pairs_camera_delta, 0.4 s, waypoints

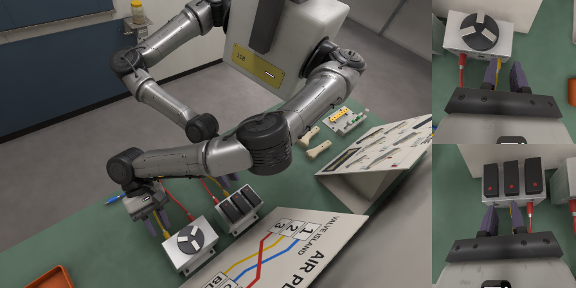R 39 107 706, 45 87 21, -73 50 -47, 26. L -146 209 605, 37 91 19, -80 42 -43, 26. Base. Camera 714, 11 -59 -80

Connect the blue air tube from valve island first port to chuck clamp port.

R: position x=+30 y=-39 z=+37 rotation rx=+3.3 ry=-12.5 rz=-14.8 grip=+10 | L: position x=-38 y=+0 z=-1 rotation rx=-1.4 ry=+12.5 rz=+17.7 grip=+10 | base forward=+0 left=+0 turn_left=+0.0
